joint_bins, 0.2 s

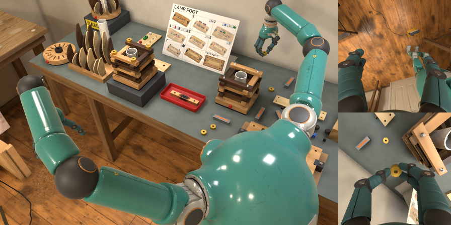R joints 103 83 -90 54 106 -95 -85, 500 -567 218, -1 -1 -100, 23 97 -1, 15, tips 0 -16 145, 12 16 146, -12 17 146. L joints -6 137 19 77 135 -95 93, 401 457 358, 0 -1 -100, 0 -100 1, 126, tips 0 75 145, 12 -74 147, -12 -74 147. Torso joints 471. Base. Camera -316 449 1112, 60 -34 -73, -53 -84 -5

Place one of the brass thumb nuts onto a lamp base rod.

130 121 130 137 129 128 60 1 128 128 128 128 128 128 128 128 128 128 128 128 128 128 128 128 255 128 128 128 128 128 128 128 128 128 128 128 128 128
